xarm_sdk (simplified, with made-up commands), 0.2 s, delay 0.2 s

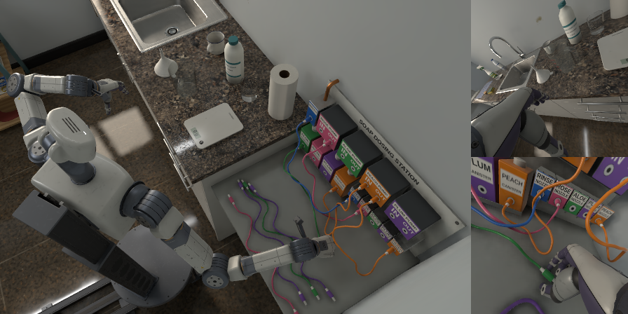R 311 -745 17, 15 12 -98, 64 -77 1, 17, tips 15 25 125, 15 69 126, 6 44 73, -10 40 66, -21 39 59. L 402 198 272, 0 0 -100, -100 0 0, 96, tips 15 12 123, 21 -106 124, 4 -106 125, -13 -107 122, -28 -104 102. Base. Camera -152 -688 1375, 42 26 -87, 47 -88 -4
right.set_servo_cartesian([310.8, -745.2, 16.8, 179.7, -11.0, 39.7])
right.set_gripper_position(147)
right.move_thumb(14.9, 25.1, 124.7)
right.move_index(15.1, 69.1, 125.9)
right.move_middle(6.4, 44.3, 72.7)
right.move_ring(-9.9, 40.3, 65.9)
right.move_little(-21.0, 38.9, 59.3)
left.set_servo_cartesian([401.7, 198.4, 271.7, 180.0, 0.0, -89.9])
left.set_gripper_position(850)
left.move_thumb(15.1, 12.0, 123.1)
left.move_index(21.1, -105.7, 124.2)
left.move_middle(4.0, -106.2, 125.3)
left.move_ring(-12.5, -106.9, 121.5)
left.move_little(-28.1, -104.4, 102.2)
base.move(0.0, 0.0, 0.0)

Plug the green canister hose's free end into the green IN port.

right.set_servo_cartesian([316.1, -739.1, 17.5, 178.9, 17.8, 41.9])
right.set_gripper_position(140)
right.move_thumb(14.8, 24.6, 124.6)
right.move_index(14.8, 69.4, 125.9)
right.move_middle(6.5, 43.2, 73.9)
right.move_ring(-10.0, 40.6, 65.9)
right.move_little(-20.7, 39.0, 59.4)
left.set_servo_cartesian([401.8, 198.5, 271.6, 180.0, 0.0, -89.9])
base.move(0.1, 0.0, 0.0)
